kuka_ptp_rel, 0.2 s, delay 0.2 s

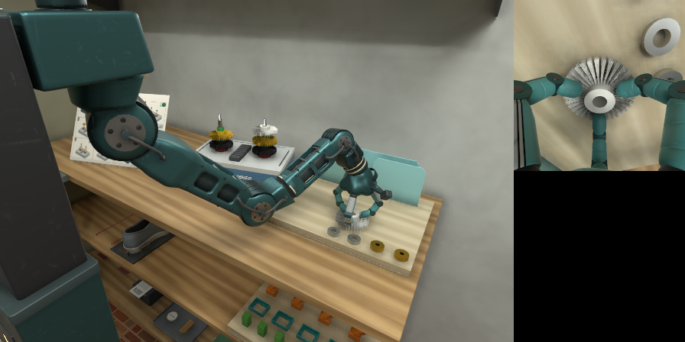R joints 28 41 82 -17 -86 -158, 553 -286 838, -1 0 -100, -59 81 0, 45, tips 0 -31 136, 26 15 137, -27 15 136. Torso joints 557. Base. Camera -215 -488 1366, 73 51 -45, 57 -82 0

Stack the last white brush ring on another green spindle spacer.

GRIP(29.1)
SET_index({index_x -3.9, index_y -1.3, index_z 0.0})
SET_middle({middle_x 3.6, middle_y -2.1, middle_z 0.0})
